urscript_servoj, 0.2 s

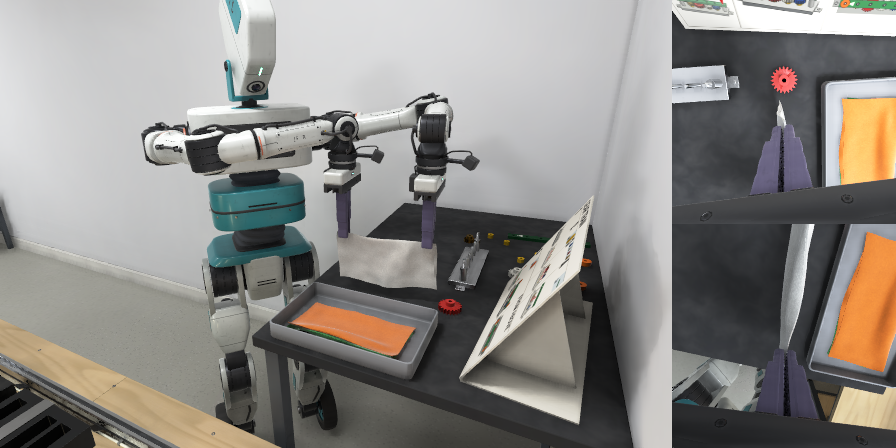R joints 93 -16 -84 74 92 -96 43, 357 162 161, 0 0 -100, 74 -68 0, 3. L joints 108 53 -106 91 -79 89 -96, 498 315 162, 0 0 -100, 73 -68 0, 2. Torso joints 393. Base. Camera 1247 -174 538, -88 31 -35, 34 94 -3
servoj([1.6298, -0.2840, -1.4576, 1.2982, 1.5987, -1.6837, 0.7586]) # right
rq_move(250) # right
servoj([1.8868, 0.9208, -1.8510, 1.5831, -1.3851, 1.5448, -1.6834]) # left
rq_move(250) # left
set_torso([0.393])
set_base([0.000, 0.000, 0.0000])

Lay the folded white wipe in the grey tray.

servoj([1.6311, -0.2904, -1.4586, 1.2911, 1.5982, -1.6851, 0.7585]) # right
rq_move(249) # right
servoj([1.8872, 0.9252, -1.8504, 1.5868, -1.3859, 1.5421, -1.6853]) # left
rq_move(255) # left
set_base([0.000, 0.000, -0.0573])
